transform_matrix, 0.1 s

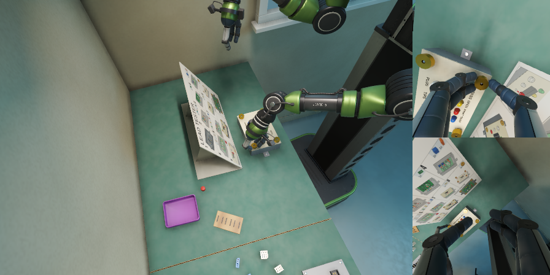R 393 -331 347, 0 0 -100, -74 -68 0, 29, tips 0 -24 145, 12 23 146, -12 23 147. L 429 -33 65, -1 0 -100, 99 17 -1, 20, tips 0 21 146, 12 -16 147, -12 -16 146. Base. Camera 724 365 926, -13 -51 -85, -92 38 -9
right matrix: 0.676 -0.737 -0.003 0.393 -0.737 -0.676 0.001 -0.331 -0.003 0.001 -1.000 0.347; gripper: 0.029; thumb: 0.000 -0.024 0.145; index: 0.012 0.023 0.146; middle: -0.012 0.023 0.147
left matrix: -0.165 0.986 -0.011 0.429 0.986 0.165 -0.003 -0.033 -0.001 -0.011 -1.000 0.065; gripper: 0.020; thumb: 0.000 0.021 0.146; index: 0.012 -0.016 0.147; middle: -0.012 -0.016 0.146
base: 0.000 0.000 0.000

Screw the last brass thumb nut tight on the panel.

right matrix: 0.676 -0.737 -0.003 0.393 -0.737 -0.676 0.001 -0.332 -0.003 0.002 -1.000 0.347; thumb: 0.000 -0.024 0.146; index: 0.012 0.023 0.147; middle: -0.012 0.022 0.147
left matrix: -0.716 0.698 -0.006 0.430 0.698 0.716 -0.002 -0.033 0.003 -0.006 -1.000 0.066; gripper: 0.026; thumb: 0.000 0.023 0.146; index: 0.012 -0.019 0.147; middle: -0.012 -0.019 0.146
